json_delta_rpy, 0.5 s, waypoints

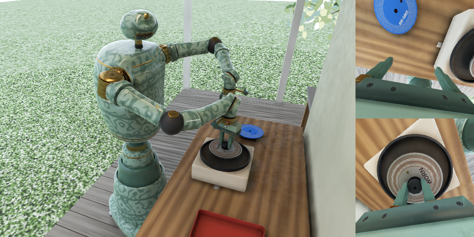R 528 -68 152, 0 -1 -100, -94 33 0, 32. L 477 181 174, 0 0 -100, 0 -100 0, 110. Base. Camera 683 -1037 837, -33 80 -50, 93 37 0

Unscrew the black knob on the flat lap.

{"right": {"position": {"x": 0.2, "y": 3.3, "z": 1.8}, "rotation": {"roll": 0.7, "pitch": -0.8, "yaw": 59.6}, "grip": 0.00}, "left": {"position": {"x": 0.2, "y": 0.4, "z": -0.2}}, "base": {"forward": -0.1, "left": -0.3, "turn_left": 0.0}}
